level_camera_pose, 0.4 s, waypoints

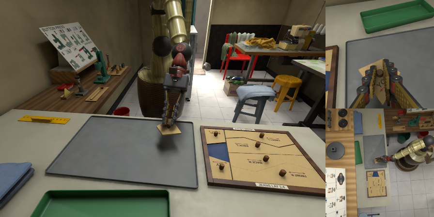R 22 358 463, -19 72 -67, -96 0 28, 13. Camera 470, 0 55 84, 100 1 0
R505590366481572433404500528013

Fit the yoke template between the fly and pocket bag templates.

R545591353453572449427500568000
